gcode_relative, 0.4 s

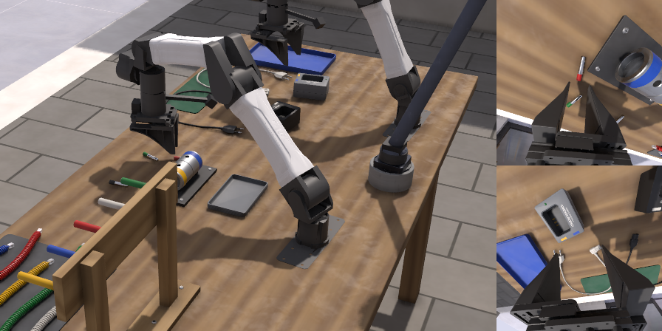R 398 -297 115, -4 -3 -100, 0 100 -3, 75. L 477 172 38, 0 -1 -100, -40 92 -1, 32. Camera -460 1596 984, 40 -77 -51, -88 -47 3

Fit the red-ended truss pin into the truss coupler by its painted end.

T2 G91 G1 X-1.5 Y-2.4 Z-12.8 A0.2 B-0.1 C-1.5 S26.1
